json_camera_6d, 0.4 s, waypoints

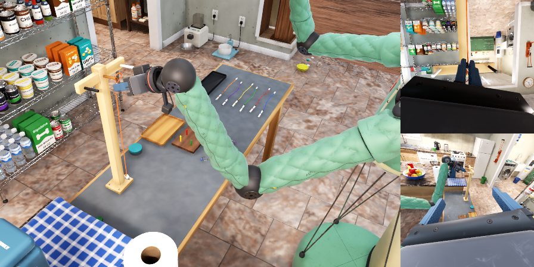R 217 -591 1208, -68 62 -39, -72 -67 19, 110. L -227 -132 966, -84 5 55, -50 32 -80, 7. Camera 985, 3 -77 -64
{"right": {"position": [0.217, -0.591, 1.208], "rotation": [0.148, -0.410, -0.900, -0.716, -0.672, 0.189], "gripper": 0.110}, "left": {"position": [-0.227, -0.132, 0.966], "rotation": [0.218, 0.946, 0.241, -0.505, 0.321, -0.801], "gripper": 0.007}}

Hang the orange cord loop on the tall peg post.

{"right": {"position": [0.217, -0.591, 1.208], "rotation": [0.149, -0.411, -0.900, -0.715, -0.673, 0.189], "gripper": 0.110}, "left": {"position": [-0.243, -0.135, 0.976], "rotation": [0.217, 0.946, 0.241, -0.505, 0.321, -0.802], "gripper": 0.000}}
